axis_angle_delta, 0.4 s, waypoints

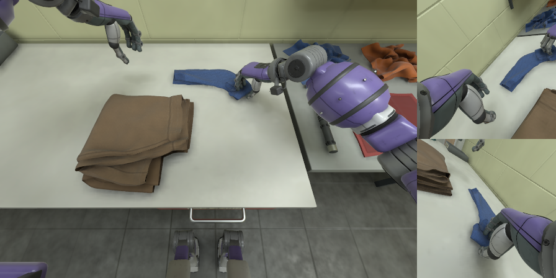R 585 -127 819, 11 10 -99, 72 68 15, 30, tips 15 26 125, 21 70 125, 4 71 125, -13 70 121. L 592 219 963, 0 0 -100, -94 34 0, 43, tips 15 -18 124, 21 -76 125, 4 -76 125, -13 -76 121. Base. Head 0 62. Camera 163 0 1251, 47 0 -88, 0 -100 0

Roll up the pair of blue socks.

right position: 0.3 0.3 -0.2; rotation: -0.71 0.70 -0.02 0.9; gripper: 1.8; thumb: 0.0 0.6 0.0; index: 0.0 -0.8 0.0; middle: 0.0 -0.7 0.0; ring: 0.0 -0.7 0.0
left position: 0.1 0.0 0.0; rotation: 0.08 0.88 0.47 0.3; gripper: 4.2; thumb: 0.0 0.0 0.0; index: 0.0 0.0 0.0; middle: 0.0 0.0 0.0; ring: 0.0 0.0 0.0
base: 0.0 0.0 0.0
